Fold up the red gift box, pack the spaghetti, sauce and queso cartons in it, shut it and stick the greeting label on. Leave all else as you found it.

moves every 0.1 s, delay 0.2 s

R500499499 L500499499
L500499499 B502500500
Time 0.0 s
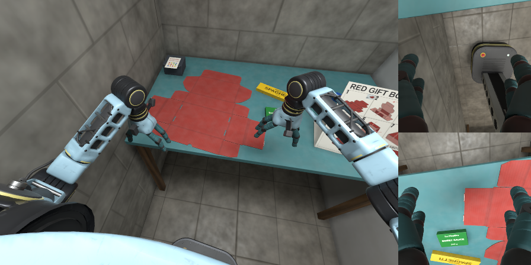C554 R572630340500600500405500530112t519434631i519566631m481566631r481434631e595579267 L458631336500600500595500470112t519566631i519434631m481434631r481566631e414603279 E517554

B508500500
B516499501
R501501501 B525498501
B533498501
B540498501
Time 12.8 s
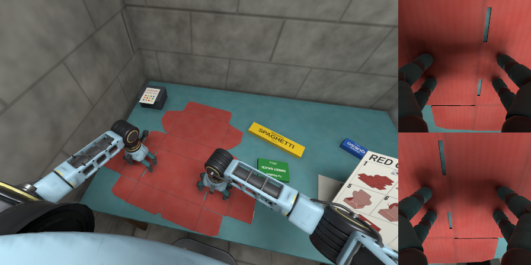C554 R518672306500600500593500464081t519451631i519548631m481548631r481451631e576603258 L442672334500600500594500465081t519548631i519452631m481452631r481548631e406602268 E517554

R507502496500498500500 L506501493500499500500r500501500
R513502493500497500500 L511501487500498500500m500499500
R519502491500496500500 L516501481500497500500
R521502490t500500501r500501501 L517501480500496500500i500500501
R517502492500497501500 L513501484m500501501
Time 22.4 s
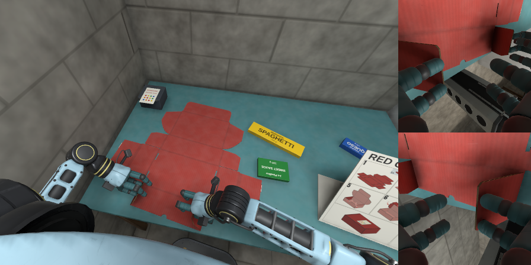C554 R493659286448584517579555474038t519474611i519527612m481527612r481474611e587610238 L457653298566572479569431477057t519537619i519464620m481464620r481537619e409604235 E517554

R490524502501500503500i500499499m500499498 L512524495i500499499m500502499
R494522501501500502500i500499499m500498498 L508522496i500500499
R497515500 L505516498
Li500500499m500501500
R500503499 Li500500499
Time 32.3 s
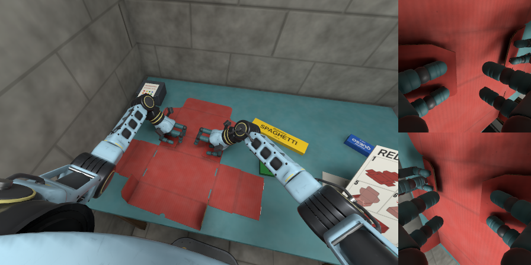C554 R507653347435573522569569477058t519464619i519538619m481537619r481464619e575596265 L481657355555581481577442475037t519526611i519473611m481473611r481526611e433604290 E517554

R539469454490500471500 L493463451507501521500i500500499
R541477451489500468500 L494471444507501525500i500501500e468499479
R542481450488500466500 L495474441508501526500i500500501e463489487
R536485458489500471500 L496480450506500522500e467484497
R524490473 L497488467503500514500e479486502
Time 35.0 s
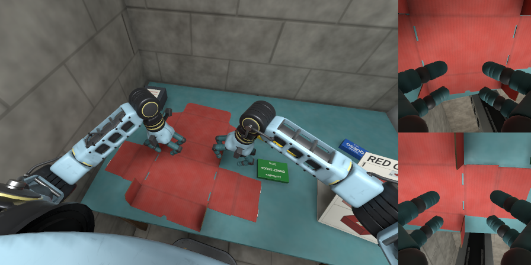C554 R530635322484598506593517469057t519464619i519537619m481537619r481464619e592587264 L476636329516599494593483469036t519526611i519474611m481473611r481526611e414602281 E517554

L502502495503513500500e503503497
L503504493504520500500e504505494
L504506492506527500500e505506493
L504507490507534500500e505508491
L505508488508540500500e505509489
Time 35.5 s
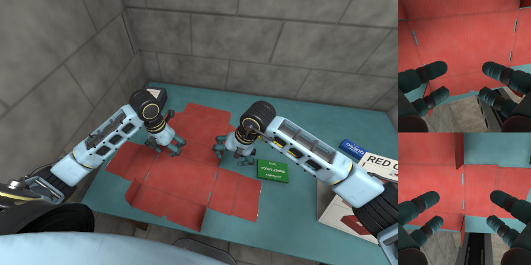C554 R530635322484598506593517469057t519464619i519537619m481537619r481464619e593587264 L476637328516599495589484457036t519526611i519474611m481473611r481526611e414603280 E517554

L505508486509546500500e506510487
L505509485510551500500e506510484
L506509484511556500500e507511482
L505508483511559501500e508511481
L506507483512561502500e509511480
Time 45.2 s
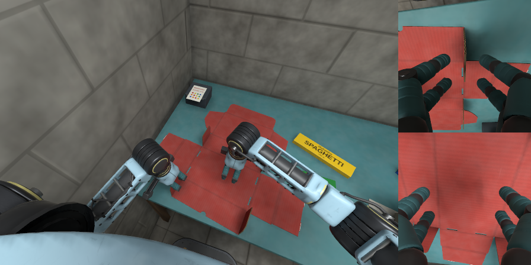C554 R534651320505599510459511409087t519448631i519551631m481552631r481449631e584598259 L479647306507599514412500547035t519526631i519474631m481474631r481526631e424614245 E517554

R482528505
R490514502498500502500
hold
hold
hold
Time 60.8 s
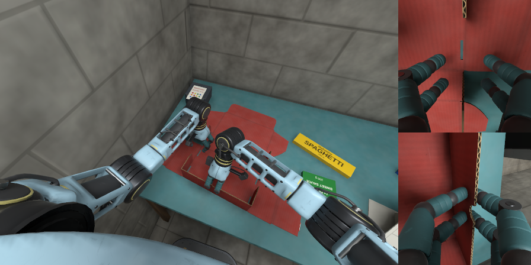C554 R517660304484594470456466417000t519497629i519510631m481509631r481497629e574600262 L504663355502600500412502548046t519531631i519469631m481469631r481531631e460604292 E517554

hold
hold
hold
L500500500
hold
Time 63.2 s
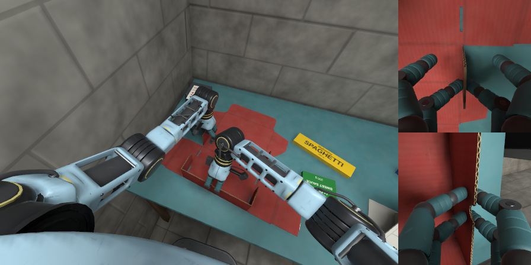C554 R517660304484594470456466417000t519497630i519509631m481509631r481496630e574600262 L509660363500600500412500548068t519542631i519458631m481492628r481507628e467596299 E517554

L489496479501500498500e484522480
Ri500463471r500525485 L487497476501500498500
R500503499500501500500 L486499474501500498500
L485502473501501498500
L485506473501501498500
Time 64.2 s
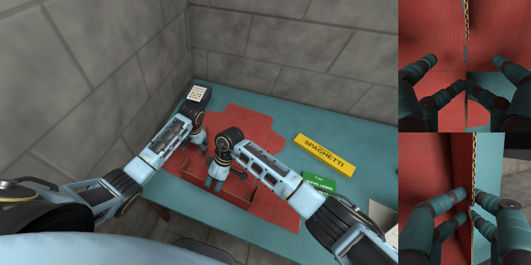C554 R517659304484594470456466417000t519496630i519509631m481509631r481497630e574600262 L499660346506600505412503548068t519542631i519458631m481495627r481505627e451612282 E517554

L493518487501500499500
L495515490501500499500
R501503500 L497510494
Ri500463472m500463470 L498506497
R502503501 L499505499
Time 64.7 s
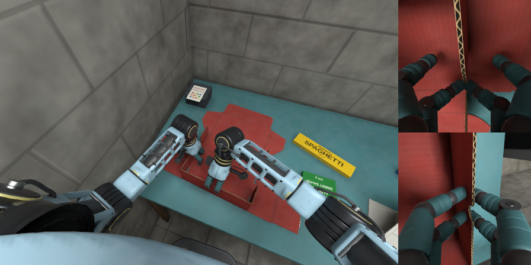C554 R517659304484594470456466417000t519496630i519509631m481509631r481497630e574600262 L496668339509599506412505548068t519542631i519458631m481494627r481505628e445615274 E517554

R502503501 L500506499
L500505499
hold
hold
hold
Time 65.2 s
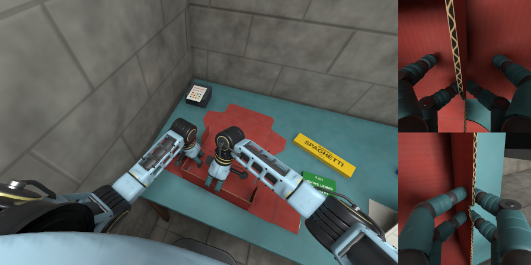C554 R517659305484594470456466417000t519496630i519509631m481509631r481496630e574599262 L496670339509599507412505548068t519542631i519458631m481494627r481505628e445615274 E517554

Lt500492500i500508500m500491504r500510503
Lt500489500i500511500m500489503r500511503
Lm500489503r500511503
Lm500490501r500510501
Rm500463469r500524485 Lm500490501r500509501
Lm500490501r500509501
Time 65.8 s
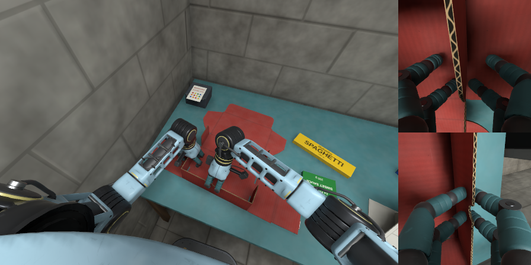C554 R517659305484594470456466417000t519496630i519509631m481509631r481496630e574599262 L496670339509599507412505548051t519533631i519466631m481485630r481514630e445615274 E517554

Lm500490500r500510500
Lm500492500r500509500
hold
Lm500497500
hold
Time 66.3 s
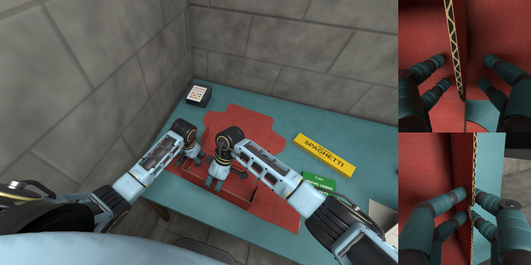C554 R517659305484594470456466417000t519496630i519509631m481509631r481496630e574599262 L496670339509599507412505548047t519532631i519468631m481472631r481528631e445615274 E517554

hold
R502504500 L506487509500499502500
R502505500 L511476519500498503500
R502506500 L518473532500498504500
L522479539500498503500
R502507500 L523487544500499503500
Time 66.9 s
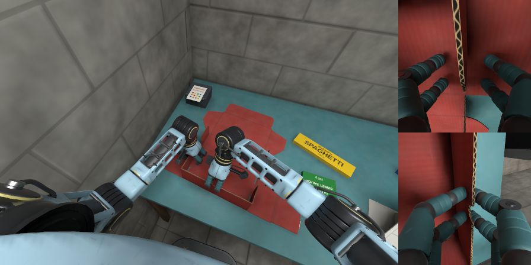C554 R517660305484594470456466417000t519496630i519509631m481509631r481496630e574599263 L497667342508599507412504547047t519532631i519468631m481469631r481531631e448614276 E517554

R502508500 L524492546
Rt500521487i500466476m500466477r500530478 L524494547
L523494544500500501500
L517495531
hold
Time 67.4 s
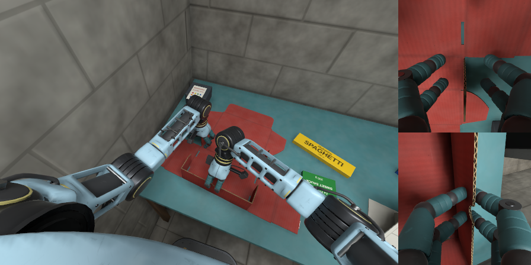C554 R517660305484594470456466417000t519497630i519509631m481510631r481497629e573599263 L506662359504600506411501546047t519532631i519468631m481469631r481531631e461604293 E517554

L503498505
hold
hold
hold
L498498496499500501500
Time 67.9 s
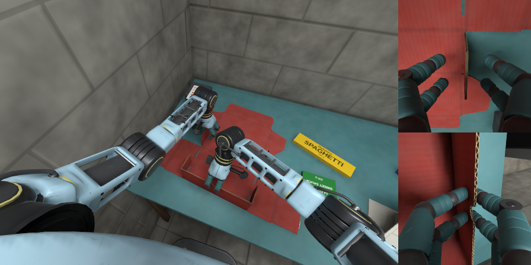C554 R517660305484594470456466417000t519498629i519510631m481511631r481498629e573599263 L510660367503600506411500546047t519532631i519468631m481469631r481531631e467595300 E517554

L496496493
L496496493
hold
hold
hold
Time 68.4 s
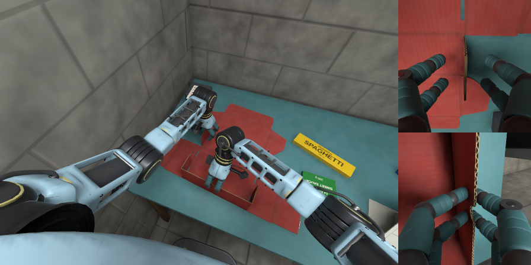C554 R517660305483594470456465417000t519498629i519510631m481511631r481498629e573599263 L509659365503600505411500546047t519532631i519468631m481469631r481531631e466597299 E517554

hold
hold
hold
L501500500
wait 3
Lt500508500i500490500m500508500r500492500
Lt500511500i500489500m500508501r500492501
Lm500514497r500486497
Lm500514497r500486497
Lm500513496r500487496
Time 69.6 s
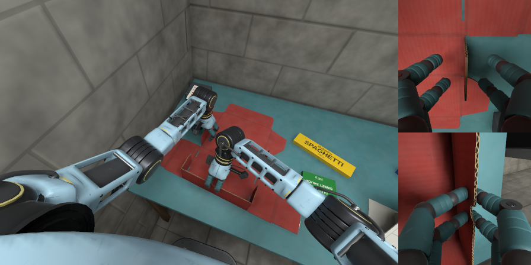C554 R517660305483594470456465417000t519498629i519510631m481511631r481498629e573599263 L509659365502600505411500546063t519540631i519460631m481475632r481525632e466597299 E517554

Lm500512496r500488496
Lm500511496r500489496
Lm500510497r500490497
Lm500509497r500491497
L500500500m500510496r500490496
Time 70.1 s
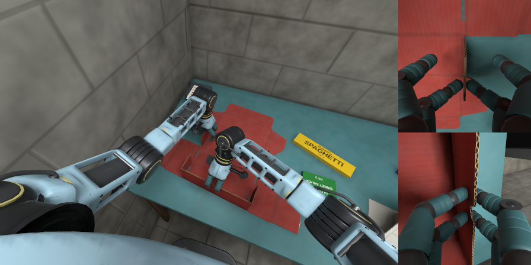C554 R517660305483594470456465417000t519498629i519510631m481511631r481498629e573599263 L509659365502600505411500546068t519542631i519458631m481492627r481508627e466597299 E517554

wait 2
L499499497
L497496494
L494494489500500499500
L492493485
L490494482
L489495480500500499500e487517482
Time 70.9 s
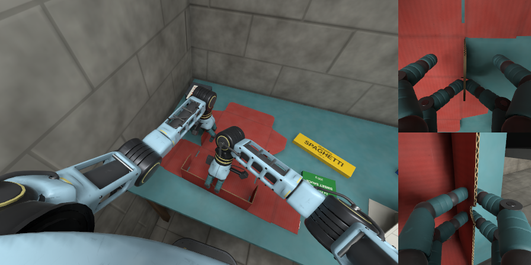C554 R517660305483594470456465417000t519498629i519510631m481511631r481498629e573599262 L508658364503600505411500546068t519542631i519458631m481493627r481507627e464599297 E517554

L489496479
L489497479500500499500
L492499485
hold
L499500497499500500500
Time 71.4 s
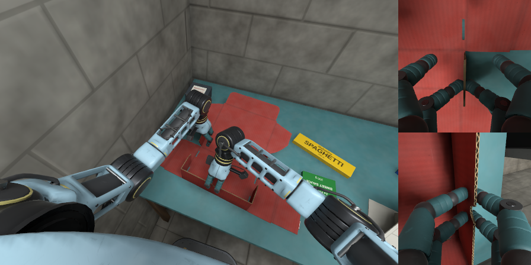C554 R517660305483594470456465417000t519498629i519510631m481511631r481498629e573599262 L504656355505600506411501546068t519542631i519458631m481493627r481507627e457607289 E517554

hold
hold
L503502505500500501500
L507503512
L510506519500500502500
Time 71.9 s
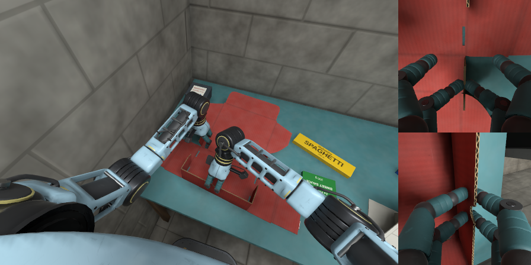C554 R517660305483594470456465417000t519498629i519510631m481511631r481498629e573599262 L504656354505600506411502546068t519542631i519458631m481493627r481507627e457607289 E517554

L511510521499500502500
L510511519
L509510516499500501500
L508508514
R501507499 L507506513
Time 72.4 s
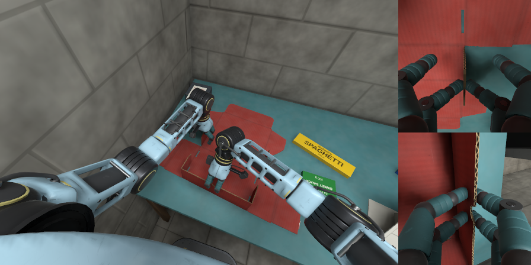C554 R517660305483594470456466417000t519498629i519510631m481511631r481498629e573599263 L507658361503600505411500546068t519542631i519458631m481493627r481507627e463601295 E517554

L505505509
hold
hold
hold
hold
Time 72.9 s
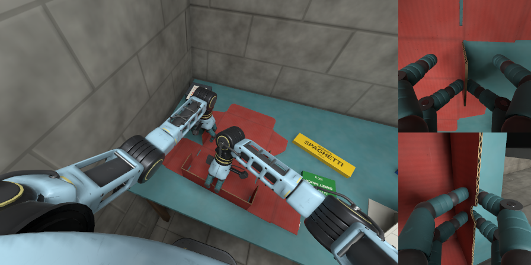C554 R517660305483594470455466417000t519499629i519511631m481511631r481498629e573599263 L509660366502600505411500546068t519542631i519458631m481493627r481507627e467596299 E517554

Lt500483500i500512500
Lt500485502i500508502
Lt500486502i500507502
Lt500486501i500507502
Lt500484499i500509501
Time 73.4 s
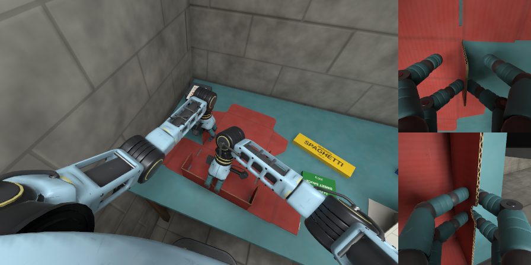C554 R517660305483594470455466417000t519498629i519511631m481511631r481498629e574600263 L509660366503600505411500546048t519529632i519465632m481493627r481507627e467596299 E517554

Lt500484498i500510501
Li500510500
Li500511499
hold
hold
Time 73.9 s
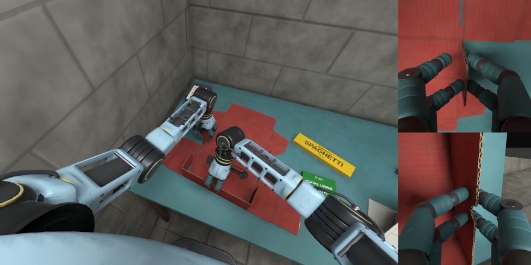C554 R517660305483594470455466417000t519498629i519511631m481511631r481498629e574600263 L509660366503600505411500546016t519509632i519477634m481493627r481507627e467596299 E517554

hold
Li500509498m500492504r500508504
hold
Li500508498
Li500506500
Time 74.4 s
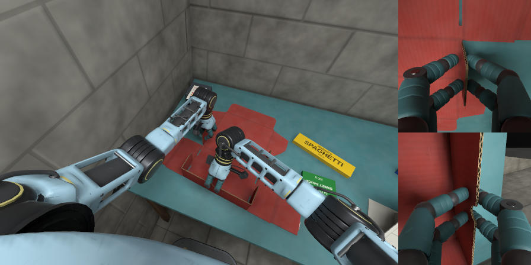C554 R517660305483594470455466417000t519499629i519511631m481511631r481498629e573599263 L509660366503600505411500546006t519509632i519487632m481490629r481510629e467596299 E517554

Li500505500
Lt500494498i500507497m500507498r500492498
Lt500485492i500519488m500521490r500479490
Lt500477486i500529479m500531482r500469481
Lt500477485i500531477m500527482r500473482
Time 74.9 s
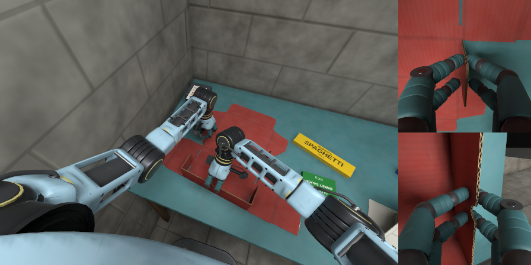C554 R517660305483594470455466417000t519499629i519511631m481511631r481498629e573599262 L509661366502600505411500546000t519508631i519493631m481489630r481511630e467596299 E517554

Lt500478487m500526484r500476484
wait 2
Lt500509501i500495499
Lt500515501i500493500
Li500494499m500525484
Lt500516501i500492500
Lt500517500i500490501
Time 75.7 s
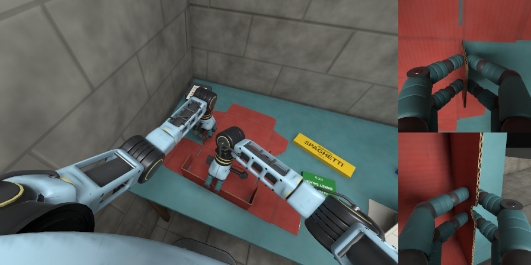C554 R517660305483594470455466417000t519499629i519511631m481511631r481498629e573600262 L509661365502600505411500546005t519513631i519491630m481493628r481506628e467596299 E517554

Lt500517500i500489502
Lt500513499i500488502
Li500489501
hold
hold
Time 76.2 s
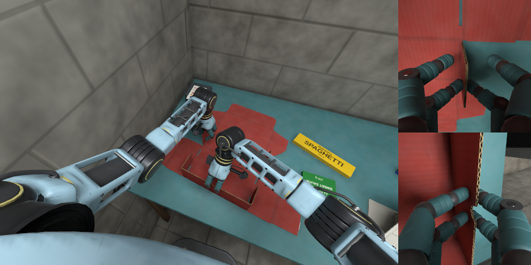C554 R517660305483594470455466417000t519499629i519511631m481511631r481498629e573600262 L509661365502600505411500546044t519538631i519477631m481493628r481506628e467596299 E517554

hold
hold
L499497497500501500500
L497496494500503500500
L495495492500503499500
L494495490
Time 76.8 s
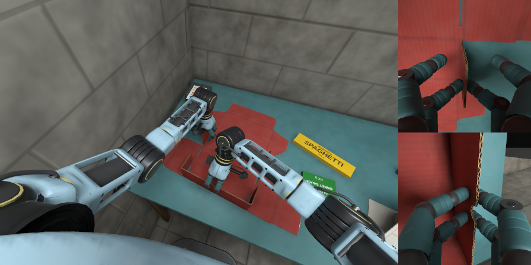C554 R517660305483594470455466417000t519499629i519511631m481511631r481498629e573600262 L509661365502600505411500546054t519541631i519470631m481493628r481506628e467596299 E517554

L493495488
L492495485500500499500
L490495482500500499500
L489496480500500499500
L489498478500500499500
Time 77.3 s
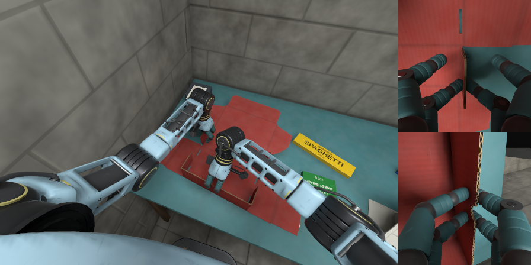C554 R517660305483594470455465417000t519499629i519511631m481511631r481498629e573599262 L507658361504600505413501548054t519541631i519470631m481493628r481506628e462601295 E517554

L489501478500500499500
L492501483
L495501490
hold
hold
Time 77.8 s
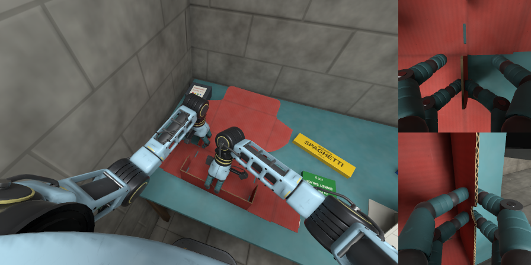C554 R517660305483594469456465417000t519499628i519511631m481512632r481500628e573600262 L503657354506600507412502548054t519541631i519470631m481493628r481506628e456608288 E517554

hold
L498501496499500500500
L497503493
L494504488499499499500
L492505484
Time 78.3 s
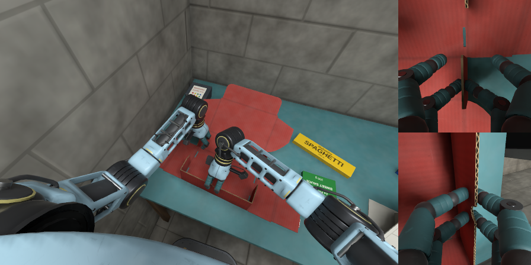C554 R517660305483594469456465417000t519499628i519511631m481512632r481500628e573599262 L502658353506600506412502548054t519541631i519470631m481493628r481506628e455609287 E517554

L489507481499498499500
L488509480
L488512480500498499500
L489514480
L490516482
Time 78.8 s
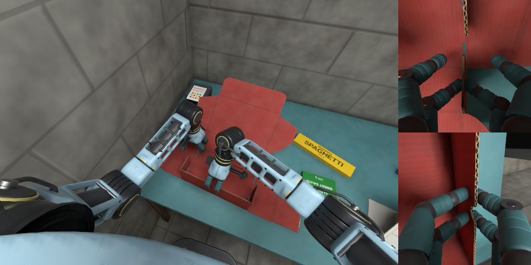C554 R517660305483594469456465417000t519499628i519511631m481512632r481500628e573599263 L499659346508599507412504546054t519541631i519470631m481493628r481506628e450612281 E517554

L490517484499499500500
L492516487499498499500e495506485
L493515489
L496512492
L497509495
